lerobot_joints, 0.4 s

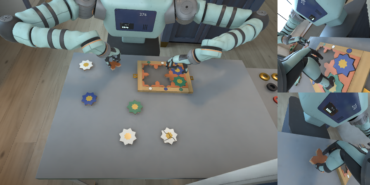R joints 84 68 -64 136 139 -74 -28, 295 -95 912, 0 0 -100, -62 79 0, 18, tips 13 18 104, 13 60 105, 5 37 56. L joints 61 91 -45 135 146 -76 -37, 324 198 913, 0 1 -100, 35 94 1, 42, tips 13 -2 100, 12 -77 100, 5 -36 62. Torso joints 167. Base. Camera 843 -25 1482, -56 7 -83, 1 100 7
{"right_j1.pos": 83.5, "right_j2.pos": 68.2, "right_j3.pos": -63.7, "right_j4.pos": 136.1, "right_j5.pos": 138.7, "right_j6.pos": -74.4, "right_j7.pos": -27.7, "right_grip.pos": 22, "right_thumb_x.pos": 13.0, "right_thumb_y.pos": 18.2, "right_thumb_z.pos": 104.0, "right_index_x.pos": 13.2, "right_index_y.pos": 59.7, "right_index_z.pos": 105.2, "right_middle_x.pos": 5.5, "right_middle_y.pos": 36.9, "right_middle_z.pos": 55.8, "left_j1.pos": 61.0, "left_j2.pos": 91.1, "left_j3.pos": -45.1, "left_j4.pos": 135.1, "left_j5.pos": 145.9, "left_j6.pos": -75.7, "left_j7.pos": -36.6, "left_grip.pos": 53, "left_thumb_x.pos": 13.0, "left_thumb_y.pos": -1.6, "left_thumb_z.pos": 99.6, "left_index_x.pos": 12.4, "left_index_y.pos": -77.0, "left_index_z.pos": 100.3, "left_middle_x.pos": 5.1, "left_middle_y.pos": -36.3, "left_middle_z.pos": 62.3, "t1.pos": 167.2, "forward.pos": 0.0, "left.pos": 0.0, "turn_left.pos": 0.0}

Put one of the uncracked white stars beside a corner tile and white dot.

{"right_j1.pos": 93.0, "right_j2.pos": 46.0, "right_j3.pos": -69.3, "right_j4.pos": 122.8, "right_j5.pos": 133.4, "right_j6.pos": -72.5, "right_j7.pos": -21.1, "right_grip.pos": 3, "right_thumb_x.pos": 12.9, "right_thumb_y.pos": 28.9, "right_thumb_z.pos": 102.0, "right_index_x.pos": 14.2, "right_index_y.pos": 50.0, "right_index_z.pos": 103.2, "right_middle_x.pos": 5.5, "right_middle_y.pos": 37.5, "right_middle_z.pos": 52.8, "left_j1.pos": 75.7, "left_j2.pos": 69.2, "left_j3.pos": -54.3, "left_j4.pos": 116.5, "left_j5.pos": 134.8, "left_j6.pos": -77.9, "left_j7.pos": -19.9, "left_grip.pos": 52, "left_thumb_x.pos": 12.9, "left_thumb_y.pos": -2.0, "left_thumb_z.pos": 99.2, "left_index_x.pos": 12.5, "left_index_y.pos": -77.1, "left_index_z.pos": 99.7, "left_middle_x.pos": 5.1, "left_middle_y.pos": -36.1, "left_middle_z.pos": 61.9, "t1.pos": 167.2, "forward.pos": 0.1, "left.pos": 0.1, "turn_left.pos": 0.0}
